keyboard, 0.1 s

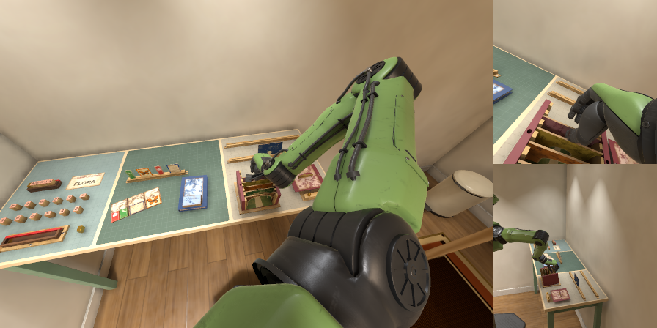R 35 551 429, -17 97 16, -9 -17 98, 19, tips 14 26 125, 24 60 125, 6 60 125, -10 40 66. Base. Head -43 49. Camera 659, 0 76 65, 100 0 0

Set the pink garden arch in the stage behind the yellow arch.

> a6 r6 w10 i1 j1 z20
